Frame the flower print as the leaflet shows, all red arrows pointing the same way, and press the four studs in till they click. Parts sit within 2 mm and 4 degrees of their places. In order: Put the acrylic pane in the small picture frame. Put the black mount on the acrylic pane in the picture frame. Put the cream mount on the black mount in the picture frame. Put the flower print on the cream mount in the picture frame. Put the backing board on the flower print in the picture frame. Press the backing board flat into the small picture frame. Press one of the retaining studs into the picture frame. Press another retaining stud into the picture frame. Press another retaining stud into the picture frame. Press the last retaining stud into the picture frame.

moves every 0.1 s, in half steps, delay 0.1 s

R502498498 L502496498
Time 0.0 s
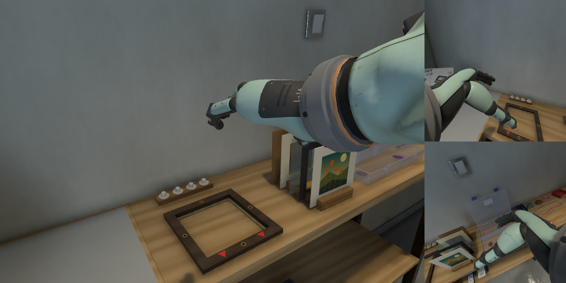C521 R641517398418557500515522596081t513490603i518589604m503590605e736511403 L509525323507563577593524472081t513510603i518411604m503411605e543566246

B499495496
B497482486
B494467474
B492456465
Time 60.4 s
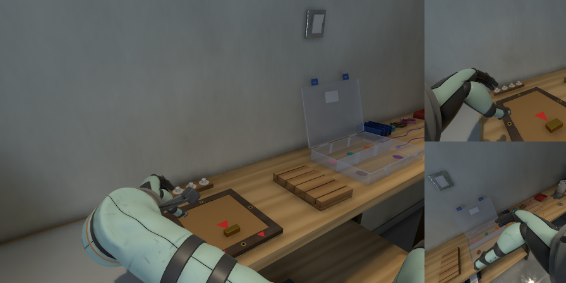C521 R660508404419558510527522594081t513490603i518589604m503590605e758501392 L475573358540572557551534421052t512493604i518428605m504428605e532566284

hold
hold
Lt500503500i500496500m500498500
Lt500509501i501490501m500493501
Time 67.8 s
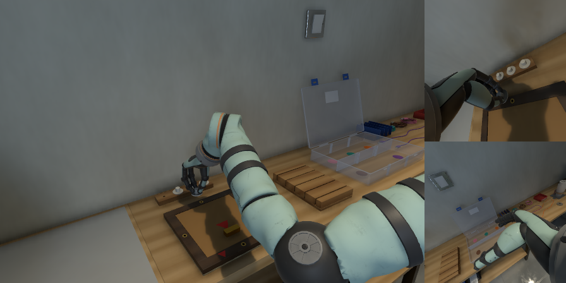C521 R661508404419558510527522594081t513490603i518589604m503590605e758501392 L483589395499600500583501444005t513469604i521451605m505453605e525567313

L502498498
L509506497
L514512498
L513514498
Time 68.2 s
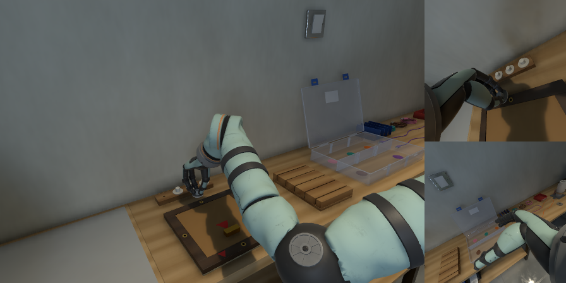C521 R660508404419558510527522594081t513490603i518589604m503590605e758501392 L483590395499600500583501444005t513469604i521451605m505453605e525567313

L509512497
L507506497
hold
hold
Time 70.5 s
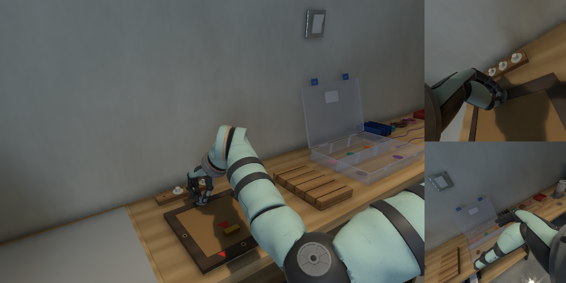C521 R662508404419557510527522594081t513490603i518589604m503590605e758501392 L485596395498600501583502444006t512469604i520450605m505451605e527570312

L500506500
L500496500
L500490498
L500488498i499505499
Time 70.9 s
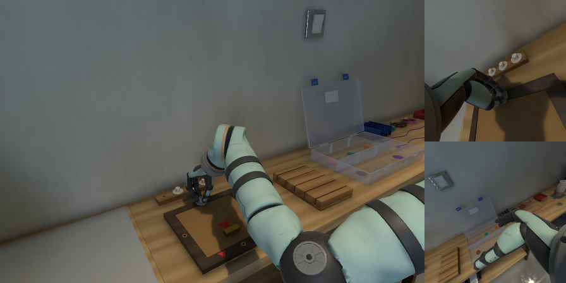C521 R660508404419558510527522594081t513490603i518589604m503590605e758501392 L485596395499600500583500444005t512469604i520451605m506452605e527570312

Lt501494498i499503499m500502499
Lt501493498i499504499m500503499
Lt501492497m499504498
Lt501491497i499505498
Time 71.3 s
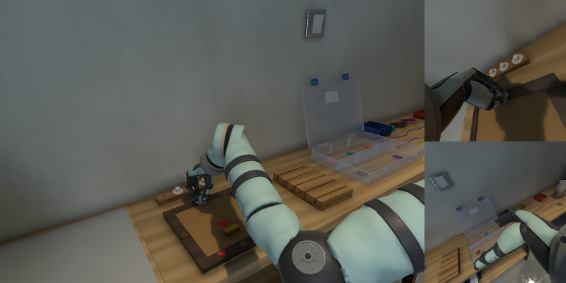C521 R660508404419558510527522594081t513490603i518589604m503590605e758501392 L485595395499600500583501444005t512469604i520450605m505452605e526569312

L502496498t501492497m500503498
L502498498t501491497m500503498
L502502498t501493498i499504499m500503499
Lt500498500i500501500m500501500
Lt500501500i500499500m499500500
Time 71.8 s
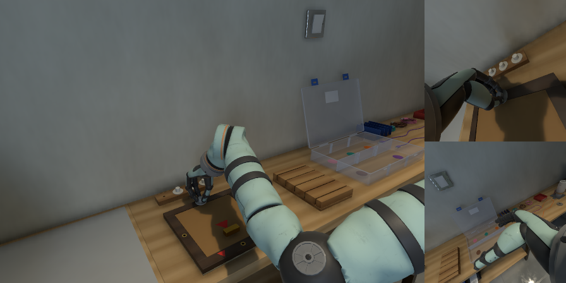C521 R660508404419558510527522594081t513490603i518589604m503590605e758501392 L485596395499600500583501444005t512469604i520450605m505452605e527570312

Lt500502500i500499500m500499500
Lt500502500i500498500m500498500
Lt500503500i500498500m500497500
Lt500503500i500497500m500496500
hold
Lm500499500
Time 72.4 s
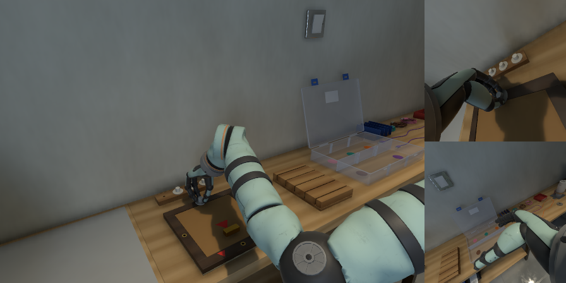C521 R660508404419558510527522594081t513490603i518589604m503590605e758501392 L485596395499600500583501444012t512473604i520447605m505448605e527570312

hold
L502494498
L497476504
L488460512500496500500t500501500m500499500
L464468530500484500500t501502500
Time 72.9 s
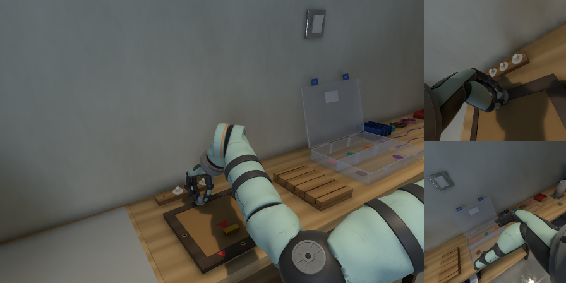C521 R660508404419558510527522594081t513490603i518589604m503590605e758501392 L485594395499600500583501444015t512474604i520446605m505447605e526569313

L441482545500472500500
L435488546500466500500m501499500
L443492537500466500500
L453496526502474502500
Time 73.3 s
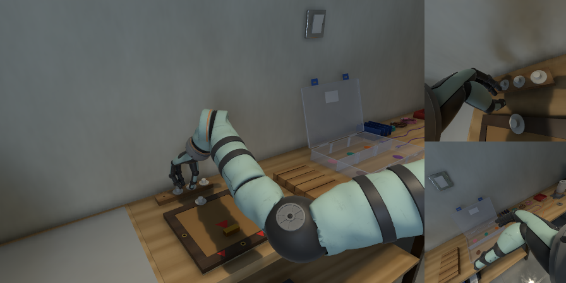C521 R661508404419558510527522594081t513490603i518589604m503590605e758501392 L475590402500600500590499456017t512475604i520446605m505446605e524564328

L464498520502484502500
L482498511500492502500
hold
L502496498502500502500
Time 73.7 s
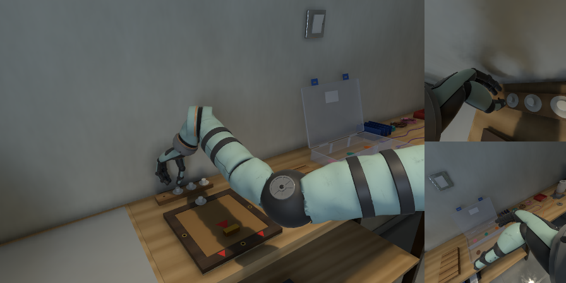C521 R660508404419558510527522594081t513490603i518589604m503590605e758500392 L465591408501600499596499472017t513476604i520446605m506446605e525560339

hold
hold
hold
hold
L512508502
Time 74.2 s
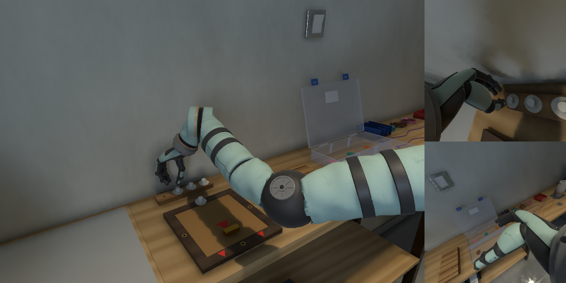C521 R660508404419558510527522594081t513490603i518589604m503590605e758501392 L465591409500600500596500472017t513476604i520446605m506446605e525561338

L519518505
L516520503500498500500
L508518499t500499500i500503500m500502500
L504512499t500496500i500505500m500504500
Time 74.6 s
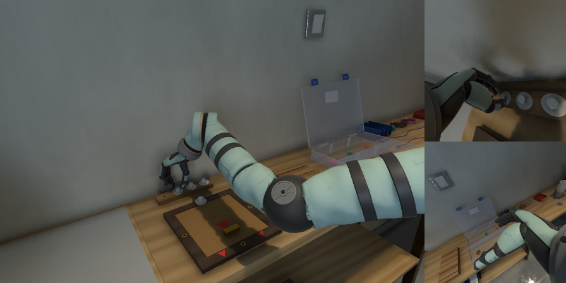C521 R660508404419558510527522594081t513490603i518589604m503590605e758501392 L468595410500600500596500473017t513476604i520446605m506446605e526563338

L504504499i500506500m500504501
L502500498i500506500m500505501
L502500498t500497501i500506500m500505500
L502502498t500502500i500501499m500506499
